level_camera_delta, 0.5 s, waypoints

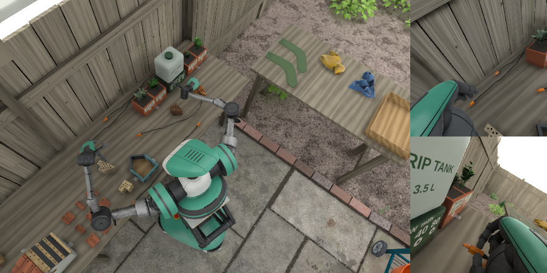R 31 1589 1138, 4 91 40, 52 -36 78, 2, tips 18 34 107, 19 56 109, 7 46 61, -10 44 54, -22 43 50. L -456 1371 530, 19 97 13, 59 -1 -81, 96, tips 15 12 123, 21 -106 124, 4 -106 125, -13 -107 122, -28 -104 102. Base. Camera 1678, 7 91 42, 100 -8 0

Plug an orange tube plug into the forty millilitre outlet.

R500499500500500500498t500514491i502485489m499500501r500499501l500500500 L500500499500500501500 B500500500
